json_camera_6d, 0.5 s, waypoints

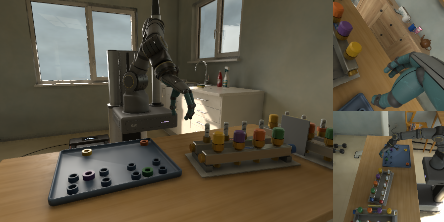R 41 8 564, 0 98 21, 62 16 -76, 47, tips 13 9 105, 20 69 105, 5 69 105. Base. Camera 307, 0 -98 -21
{"arm": {"position": [0.041, 0.008, 0.564], "rotation": [0.782, -0.130, 0.609, 0.623, 0.164, -0.765], "gripper": 0.047, "thumb": [0.013, 0.009, 0.105], "index": [0.020, 0.069, 0.105], "middle": [0.005, 0.069, 0.105]}, "base": [0.000, 0.000, 0.000]}

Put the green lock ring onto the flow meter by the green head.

{"arm": {"position": [0.003, 0.019, 0.551], "rotation": [0.715, -0.145, 0.684, 0.699, 0.150, -0.699], "gripper": 0.040, "thumb": [0.013, 0.016, 0.105], "index": [0.020, 0.066, 0.105], "middle": [0.005, 0.066, 0.105]}, "base": [0.000, 0.000, 0.000]}
